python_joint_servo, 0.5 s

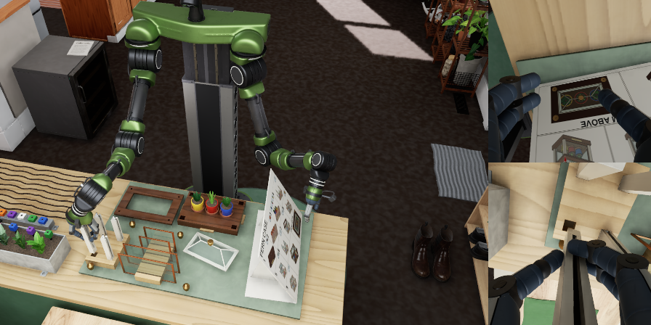R joints -3 49 59 -37 -93 -113, 756 -246 976, 2 2 -100, -34 94 1, 8, tips 0 -13 144, 12 6 144, -12 16 147. L joints 51 18 107 37 -103 131, 435 559 948, 0 0 -100, 97 -24 0, 59, tips 0 39 145, 12 -38 147, -12 -38 147. Torso joints 600. Base. Camera 1598 513 2301, -71 -14 -69, -21 98 1
right.servo_j([-0.056, 0.856, 1.031, -0.648, -1.617, -1.972])
right.gripper.move(0.008)
right.move_thumb(0.000, -0.013, 0.144)
right.move_index(0.012, 0.006, 0.144)
right.move_middle(-0.012, 0.016, 0.147)
left.servo_j([0.896, 0.319, 1.875, 0.645, -1.798, 2.280])
left.gripper.move(0.059)
left.move_thumb(0.000, 0.039, 0.145)
left.move_index(0.012, -0.038, 0.147)
left.move_middle(-0.012, -0.038, 0.147)
torso.move(0.600)
base.move(0.000, 0.000, 0.000)

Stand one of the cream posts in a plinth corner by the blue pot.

right.servo_j([-0.031, 0.881, 1.153, -0.494, -1.752, -1.745])
right.gripper.move(0.000)
right.move_thumb(0.000, -0.005, 0.141)
right.move_index(0.012, 0.006, 0.143)
right.move_middle(-0.012, 0.003, 0.143)
left.gripper.move(0.060)
left.move_thumb(0.000, 0.038, 0.145)
left.move_index(0.012, -0.037, 0.147)
